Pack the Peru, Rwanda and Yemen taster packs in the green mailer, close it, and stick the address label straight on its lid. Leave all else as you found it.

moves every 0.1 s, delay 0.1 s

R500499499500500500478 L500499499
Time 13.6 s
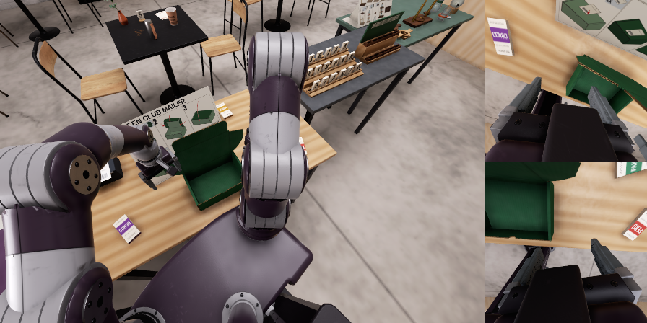C559 R510667356500600501570500571094e509551318 L428664324500600499571501571094e435561273

R505501502500502500500
R513505507500504500500
R522510514500507500500
R531514520500511500500
R536516523501513500500
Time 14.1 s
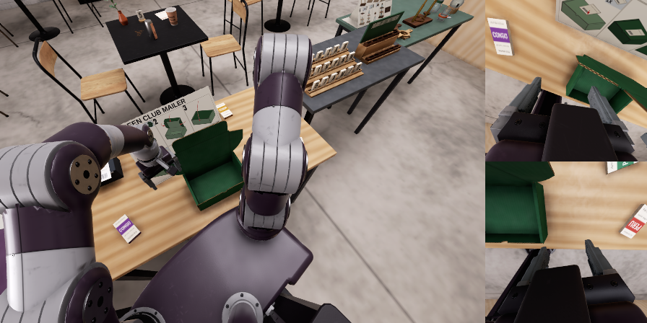C559 R517671361499600500576501565072e512553323 L428664325500600499571501571094e435561274

R538517524501513499500
R538517524500513499500
R538517525500513499500
R539517525501513499500
R539518525501513499500
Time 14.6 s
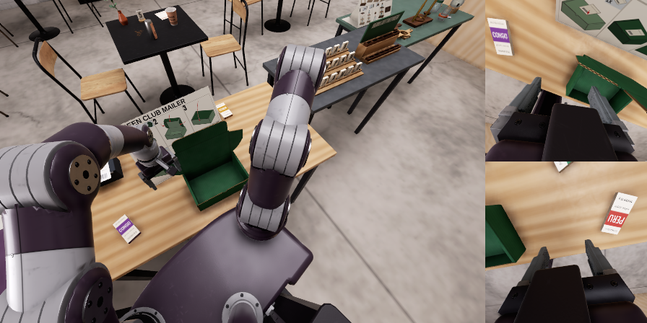C559 R538681374499600499589501545072e524565335 L428664324500600499571501571094e435561273

R539518525501514499500 L500499498
R539517525501514499500
R538517525501513499500
R537517524500512499500
R532514521500511499500
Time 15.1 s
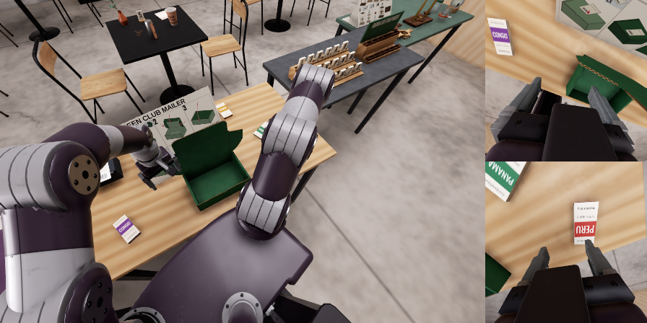C559 R556690387499600500597501524072e537581344 L428664324500600499571501571094e434560273

R526511516501509498500
R516506510501506498500
R506501503
R501499499501500500500
hold
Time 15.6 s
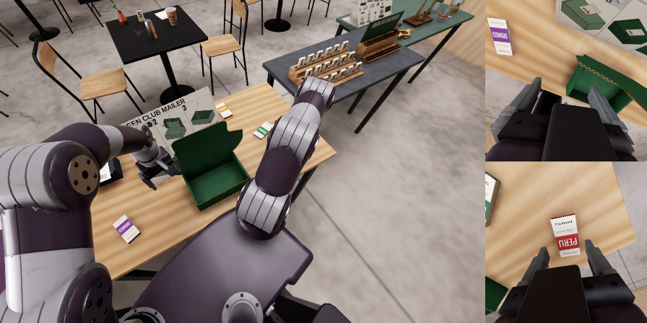C559 R567695395500600499599500510072e542592348 L428664324500600499571501571094e434560273

hold
hold
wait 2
R499497498
hold
hold
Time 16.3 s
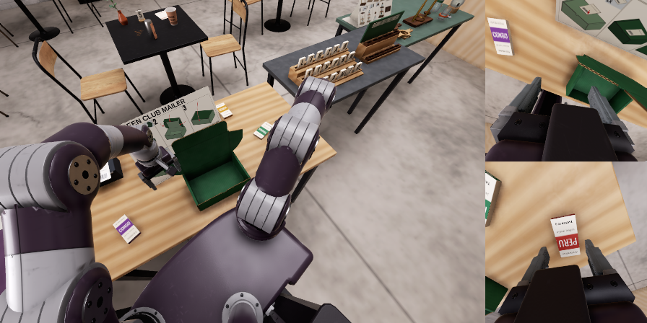C559 R567695395500600500599500511072e543592348 L428664324500600499571501571094e434560273

hold
R501507498
R501516497
R501524497
R501527498
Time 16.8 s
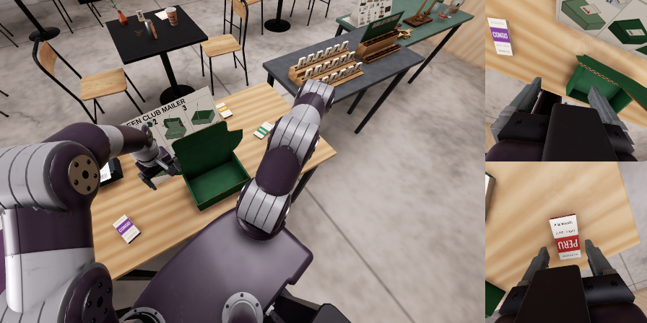C559 R568699394500600500599500511072e543595349 L428664324500600499571501571094e434560273

R500525498
R500519498
R500510499
R500504499501500500473
hold
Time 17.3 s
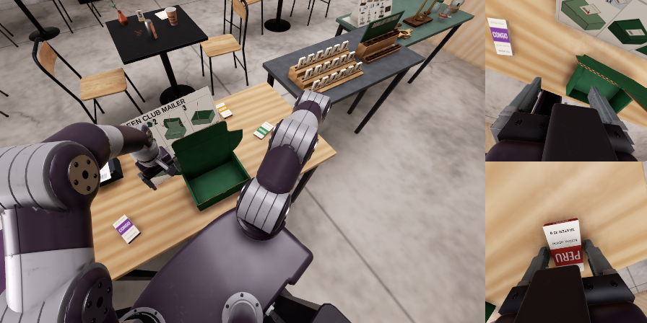C559 R568710394500600500599500511072e544604350 L428664324500600499571501571094e434560273

R500499498
hold
R500497499 L499499497500501500478
R500487499500498500500 L494500488500505500500
R499474498500496500500 L488500477501510500500
R495460496500493500500 L482500466501515500500
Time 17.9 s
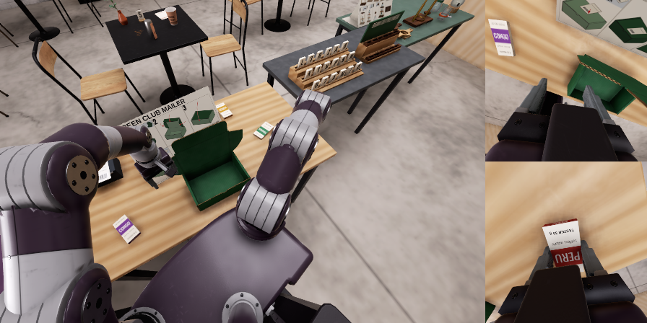C559 R568709394500600500599500512054e544602349 L427664322500600499573501568072e433560272

R489453492500488500500 L478500458500518500500
R477457486499482500500 L475501454500520500500
R465468480499478500500 L474501453500522501500
R457482476499475501500 L474501453499522501500
R453492473499473501500 L474501452499522501500
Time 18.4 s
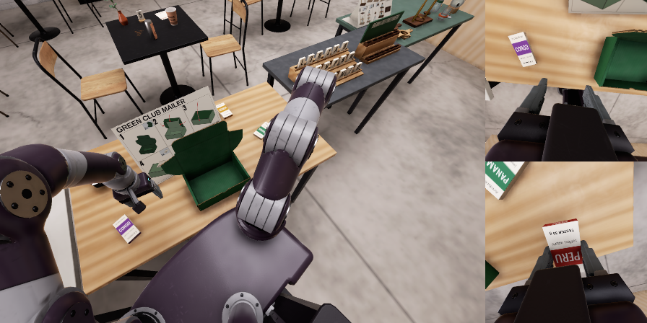C559 R561690390501600501594499533054e537581345 L417665304500600501590499544072e427552261

R452497473499473501500 L474501453499522501500
R452498472499474501500 L474501453499521501500
R452499472500474501500 L474502452499521501500
R452499472500473501500 L474501451499522501500
R452499472499473501500 L474501451499522501500
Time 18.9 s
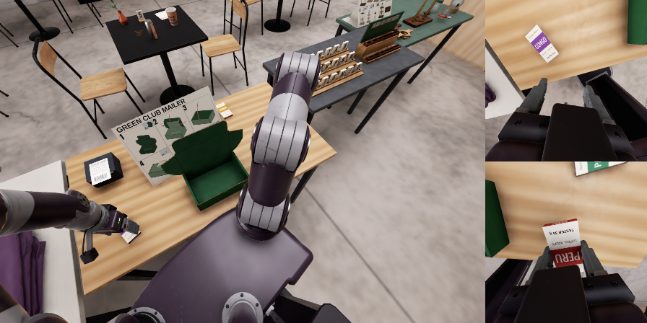C559 R533687375500600500564499577054e523570339 L402666276500600501600500500072e421548248

R452499472499474501500 L474501452499522501500
R452499473500474501500 L474502452499522501500
R451499473500473501500 L473502452499522501500
R452499472500473501500 L474501452499521501500
R453500472499474501500 L476501455498519501500
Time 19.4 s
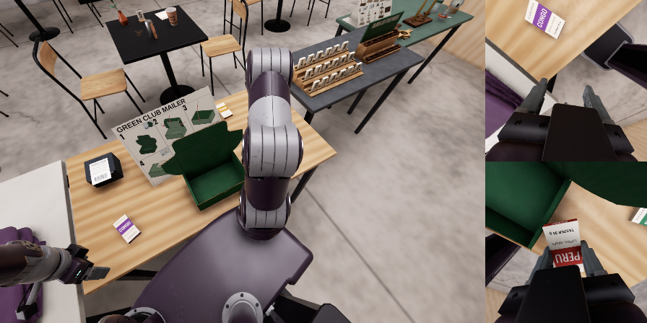C559 R507687361501600500519499598054e507565334 L388667251501600502591500459072e413547235

R453500473499474501500 L480501463498516501500
R452500473499473501500 L485501471499513501500
R453499474500474501500 L491500483499507501500
R455499475500475501500
R463500479499479501500
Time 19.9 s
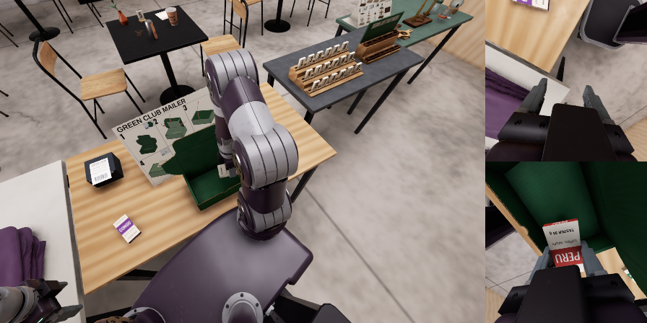C559 R482687347501600501471500596054e490563327 L380668235501600501577500437072e408548226

R473500484499485501500
R485500491499492501500
R495499496499497501500
hold
L501499499500501500500
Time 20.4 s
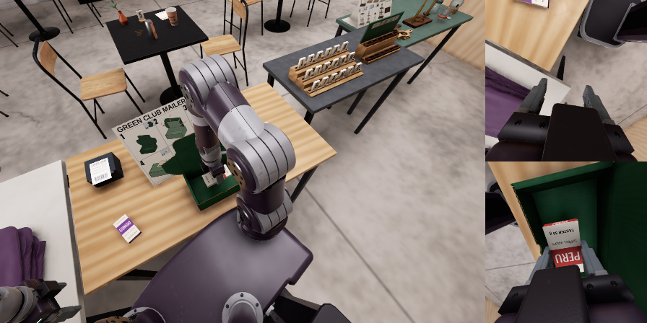C559 R469687340501600500450500586054e481563323 L379668234500600500577500437072e408548226

L501499499
hold
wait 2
R501500500
R502500500
L501498500
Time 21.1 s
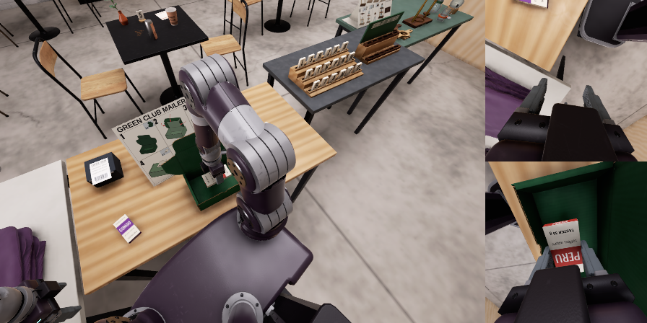C559 R469687340500600500449500586054e481563323 L379668234500600500577500436072e408547226

hold
L501499499
hold
R500504500
R499513501
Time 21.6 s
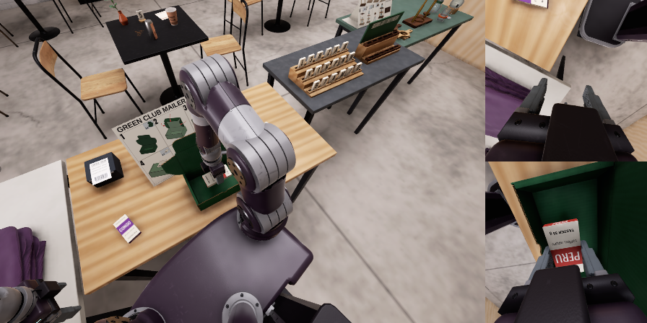C559 R469687340500600500449500586054e481563323 L379667234500600500577500436072e408547226

R498524503
R498535504
R498536503
R499529501501500501500
R501519499e498519503 Le499500500
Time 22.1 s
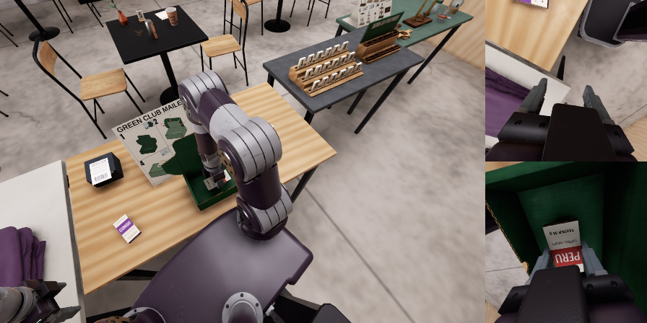C559 R468703342501600499449501586054e476576330 L379667234500600500577500436072e408547226

R501512499e501513498 Le498500500
R501506499e500508499
R500503500e499504501
R500501500500500500518e499502501
R501500500e500501500
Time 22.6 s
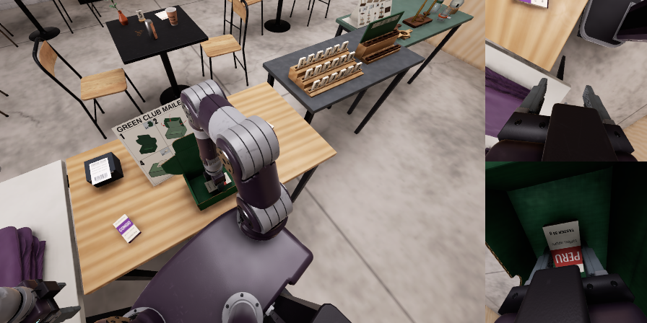C559 R468708342500600500449500586055e475582331 L379667234500600500577500436072e408547226

Re500500500
hold
R501493500
R503483501500501500500
R507471502500505500500
